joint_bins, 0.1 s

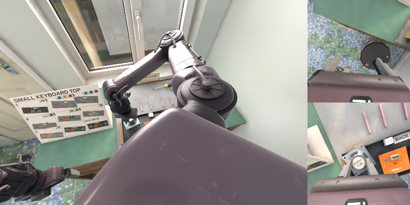R joints 78 57 -106 117 -75 -27 31, 377 -262 108, 9 -16 -98, -87 -50 0, 43. L joints 104 32 -121 114 -64 2 139, 404 123 174, 0 0 -100, -50 -86 0, 110. Torso joints 768. Base. Head -59 55. Camera 93 -63 728, 29 -49 -82, -86 -52 0

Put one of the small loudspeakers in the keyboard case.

131 120 120 132 127 127 153 75 128 128 128 128 128 128 128 255 129 128 128 128 128 128
